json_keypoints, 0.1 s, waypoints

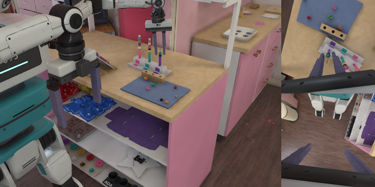R 371 37 235, 0 0 -100, 0 100 0, 128. L 223 752 124, 7 4 -100, -88 -47 -8, 30. Base. Camera 853 -380 665, -47 71 -52, 84 55 -1
{"right": {"points": [370.7, 36.7, 355.3, 370.6, -37.3, 235.3, 370.7, 110.7, 235.3]}, "left": {"points": [215.4, 747.7, 243.7, 201.5, 740.4, 122.2, 245.4, 763.7, 126.0]}, "base": [0.0, 0.0, 0.000]}

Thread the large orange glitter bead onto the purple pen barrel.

{"right": {"points": [371.2, 36.9, 355.2, 371.1, -37.2, 235.2, 371.2, 110.8, 235.2]}, "left": {"points": [221.8, 734.4, 244.7, 207.9, 727.1, 123.1, 251.7, 750.4, 126.9]}, "base": [0.1, -0.2, 0.000]}
